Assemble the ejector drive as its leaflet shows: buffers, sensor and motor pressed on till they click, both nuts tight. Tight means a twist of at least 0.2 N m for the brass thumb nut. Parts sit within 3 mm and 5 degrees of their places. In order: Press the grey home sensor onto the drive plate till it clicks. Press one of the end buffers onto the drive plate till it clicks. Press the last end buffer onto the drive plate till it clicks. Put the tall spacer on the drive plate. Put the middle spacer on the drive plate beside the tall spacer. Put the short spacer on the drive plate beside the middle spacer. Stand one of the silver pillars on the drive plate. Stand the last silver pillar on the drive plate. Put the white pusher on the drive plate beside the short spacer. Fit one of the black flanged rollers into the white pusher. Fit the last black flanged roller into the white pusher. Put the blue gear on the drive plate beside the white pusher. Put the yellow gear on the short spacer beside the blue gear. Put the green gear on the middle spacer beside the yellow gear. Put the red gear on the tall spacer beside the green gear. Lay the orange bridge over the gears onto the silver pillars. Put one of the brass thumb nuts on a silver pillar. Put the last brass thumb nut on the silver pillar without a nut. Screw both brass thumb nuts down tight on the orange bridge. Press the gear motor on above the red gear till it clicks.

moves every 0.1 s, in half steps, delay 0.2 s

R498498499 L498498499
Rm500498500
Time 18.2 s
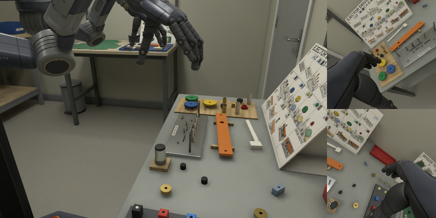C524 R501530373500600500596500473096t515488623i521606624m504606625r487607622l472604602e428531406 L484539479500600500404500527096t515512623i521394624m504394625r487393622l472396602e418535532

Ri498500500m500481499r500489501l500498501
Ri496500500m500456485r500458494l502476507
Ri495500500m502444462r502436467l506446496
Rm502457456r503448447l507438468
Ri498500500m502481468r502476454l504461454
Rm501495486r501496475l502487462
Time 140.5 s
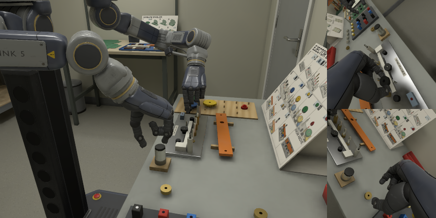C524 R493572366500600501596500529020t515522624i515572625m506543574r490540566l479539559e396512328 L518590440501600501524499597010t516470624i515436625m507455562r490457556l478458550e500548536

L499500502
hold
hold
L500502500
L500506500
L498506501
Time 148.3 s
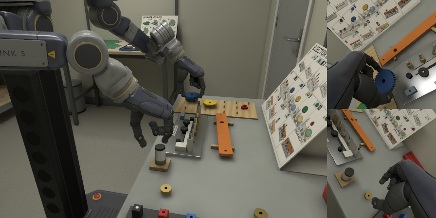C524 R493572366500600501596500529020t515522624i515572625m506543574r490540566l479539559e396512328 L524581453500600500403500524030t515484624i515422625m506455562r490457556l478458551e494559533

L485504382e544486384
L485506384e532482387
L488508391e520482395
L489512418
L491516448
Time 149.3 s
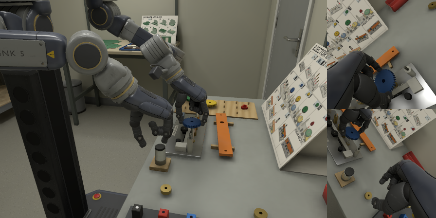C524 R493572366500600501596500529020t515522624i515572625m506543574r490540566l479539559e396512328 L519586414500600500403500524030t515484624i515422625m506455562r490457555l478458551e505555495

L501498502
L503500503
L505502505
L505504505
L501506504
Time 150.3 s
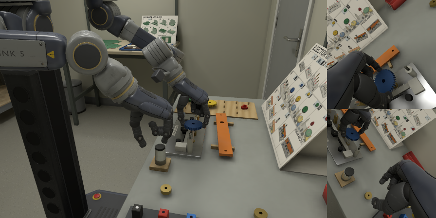C524 R493572366500600501596500529020t515522624i515572625m506543574r490540566l479539559e396512328 L520588414500600500403500524030t515484624i515422625m506455562r490457555l478458551e505556496

L499510502
L499510502
L499508502
L499508502
L498510501
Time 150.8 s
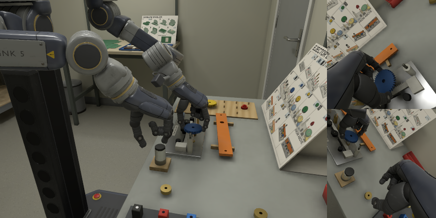C524 R493572366500600501596500529020t515522624i515572625m506543574r490540566l479539559e396512328 L520591414500600500403500524031t515484624i515422625m506455562r490457555l478458551e504557497

L498510501
L499508502
L499508502
L499508502
L499508502e501498504
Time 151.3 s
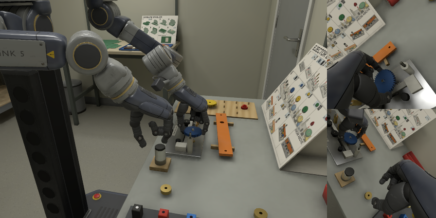C524 R493572366500600501596500529020t515522624i515572625m506543574r490540566l479539559e396512328 L520594414500600500403500524030t514484624i515422625m506455562r490457555l478458551e503559497

L501508502
L501508502
L499510502
L499510502
L499508502t502488499i501511499
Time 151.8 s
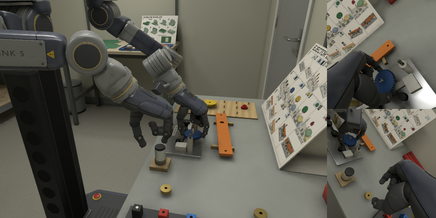C524 R493572366500600501596500529020t515522624i515572625m506543574r490540566l479539559e396512328 L520597414500600500403500524031t514484624i515422626m506455562r490457555l478458551e502559498

L499504502t500496500i500504500
L499502502t500501500i500499500
Lt499502500i500498500
Lt499503500i500497500
Lt500504500i500496500
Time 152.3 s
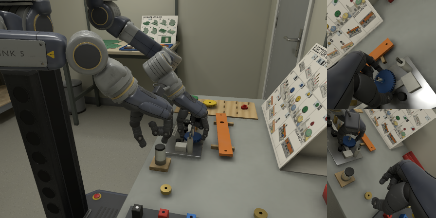C524 R493572366500600501596500529020t515522624i515572625m506543574r490540566l479539559e396512328 L520598414500600500403500524034t514486625i515420626m506455562r490457555l478458551e502560498

Lm500501505r500501504l500502504
Lm500502507l500501503
Lm500501509r500502507l501502506
Lm500500506r500501503l501500503
Lm500500505l500500503
Lr500500502l500500502
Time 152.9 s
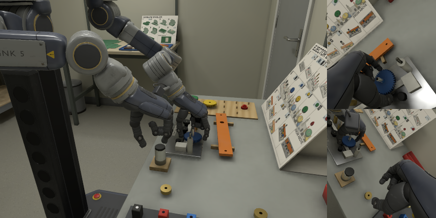C524 R493572366500600501596500529020t515522624i515572625m506543574r490540566l479539559e396512328 L520598414500600500403500524038t514490625i515416626m506457570r490459561l478460556e502560498

hold
L499494502
L501474512r500500502l501500501
L508452529t501503500i500497500r500500502
L522450562500498500500e510488549
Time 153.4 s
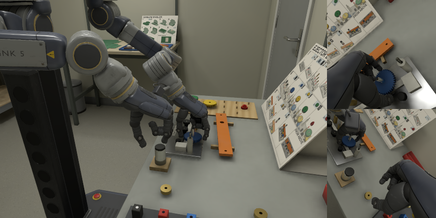C524 R493572366500600501596500529020t515522624i515572625m506543574r490540566l479539559e396512328 L520597414500600500403500524038t515490625i515416626m506457574r490459564l478460558e502559499

L533460595500494500500t500503500r500500501l500501501e502492580
L538476612500492500500e486502596
L539488616500490500500e472508599
L539496616500490500500e465508595
L539498616500490500500e458506593
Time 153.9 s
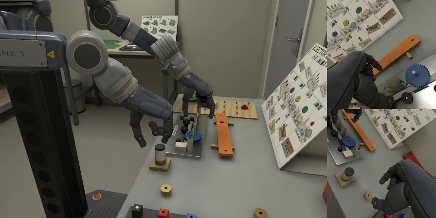C524 R493572366500600501596500529020t515522624i515572625m506543574r490540566l479539559e396512328 L529587436500600500402500519043t515493625i515414626m506457574r490460566l479461560e500558520

L539500616500490500500e450504587
L541502615500490500500e445500578
L541506615500490500500e441500571
L538510610500492500500e442500560
L527520580e453504540
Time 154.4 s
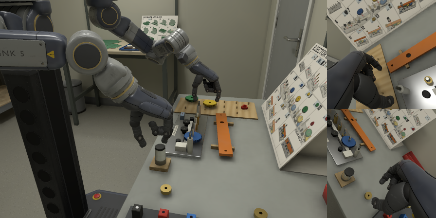C524 R493572366500600501596500529020t515522624i515572625m506543574r490540566l479539559e396512328 L542587471500600499400500509043t515493625i515414626m506457574r490460566l479461560e486560544

L516528548502498499500e468506519
L506520521
hold
hold
hold
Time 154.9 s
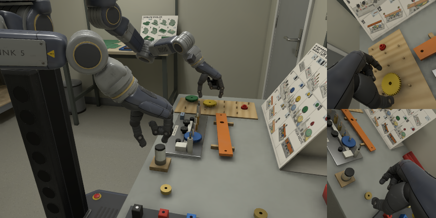C524 R493572366500600501596500529020t515522624i515572625m506543574r490540566l479539559e396512328 L546592483500600500400500507043t515493625i515414626m506457574r490460566l479461560e478561550

L498516499500498500500
L498532499t500497500i500503500
L498532501l500500499
L498524501i500502500l501500500
L496514501t500496500i500503500
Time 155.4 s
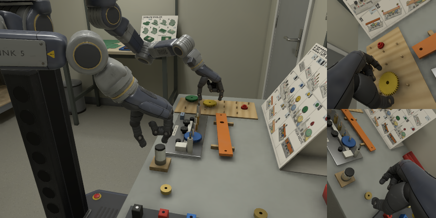C524 R493572366500600501596500529020t515522624i515572625m506543574r490540566l479539559e396512328 L546598483500600500400500506040t515491625i515416626m506457574r490460566l479461560e476563549

Lt501491499i501509499m500500498r500500498l500499498
Lt500499500i500502500m500499500r500500501l500499500
Lt500493499i500507499m500500499r500500499l500500499
L500500500t500489499i500511499m500500497r500500497l500500497
Lt501485498i501515498r500500497l501500497
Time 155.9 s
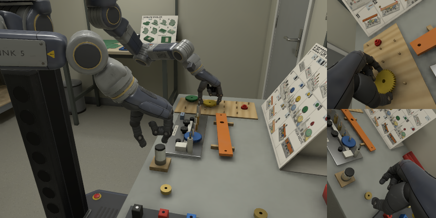C524 R493572366500600501596500529020t515522624i515572625m506543574r490540566l479539559e396512328 L546599483500600500400500506033t515486624i515421625m506456573r490460565l479461559e475564549

Lm500500497r500500497
Lt502484498i502514498m500500497r500500497l501499498
Lm500500497l500500498
Lt501485498m500500497r500500497l500500498
L498496501i501515498m500500497r500499497l500500498
L498474501
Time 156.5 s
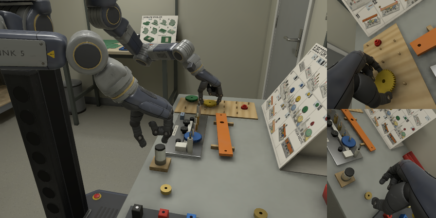C524 R493572366500600501596500529020t515522624i515572625m506543574r490540566l479539559e396512328 L546600483500600500400500506029t515484624i516423625m506457567r490460560l479460554e475564549

L496446495m500500497r500499498l500499498e526478503
L485428469500498500500e549472490
L475424441m500499498r499499498e568474468
L468442416500494500500e575480443
L461466401500492500500m500499499r499499499l500499499e575488420
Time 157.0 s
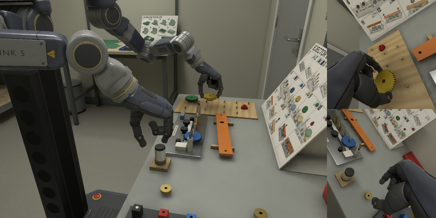C524 R493572366500600500596500529020t515522624i515572625m506543574r490540566l479539559e396512328 L544588478500600500400500505029t515484624i515423625m507456564r490459557l479459552e485559546

L457486394500490500500e567494406
L457498392500488500500e558496396
L459504391500490500500e547496389
L457506394500490500500e536494386
L458506396500490500500e523492385
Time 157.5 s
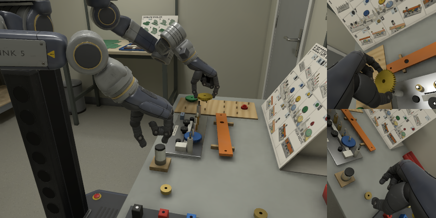C524 R493572366500600501596500529020t515522624i515572625m506543574r490540566l479539559e396512328 L532582447500600500400500495030t515484624i515423625m506455562r490458556l478458551e502557520

L461506401500492500500e513492392
L468514426500496500500e502496420
L479516454e497500453
L490510480
hold
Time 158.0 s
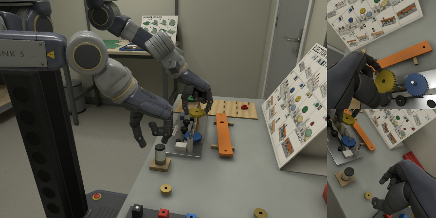C524 R493572366500600501596500529020t515522624i515572625m506543574r490540566l479539559e396512328 L524584424500600501401500489030t515484624i515423625m506455562r490458556l478458551e505555495

hold
hold
L497500503
L497502505
L497504505
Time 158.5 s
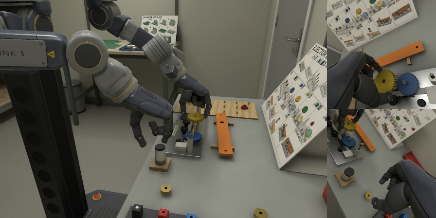C524 R493572366500600501596500529020t515522624i515572625m506543574r490540566l479539559e396512328 L523585423500600500401500489030t515484624i515423625m506455562r490458556l478458551e505556495

L497504505500498500500
L497506505
L499506502
L499506502
L499508502
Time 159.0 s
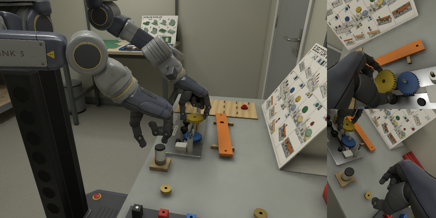C524 R493572366500600501596500529020t515522624i515572625m506543574r490540566l479539559e396512328 L522587423500600500401500488030t515484624i515423625m506455562r490458556l478458551e504557495

L499510502
L499510502
L499508502
L499508502
L499510502
